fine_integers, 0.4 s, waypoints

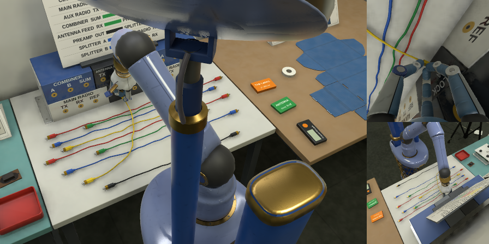R 632 23 50, 30 -1 -95, 95 0 30, 4, tips 0 -18 150, 6 0 143, -6 0 143. Base. Camera -390 350 1024, 59 -34 -73, -49 -87 2
63235,2290,4999,20530,20597,3054,425,0,-1831,15041,576,42,14271,-629,11,14288,0,0,0

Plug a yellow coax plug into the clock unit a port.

64097,2210,6094,19804,19895,4128,0,0,269,14072,-33,-37,13969,-16,-37,14020,16,-7,0
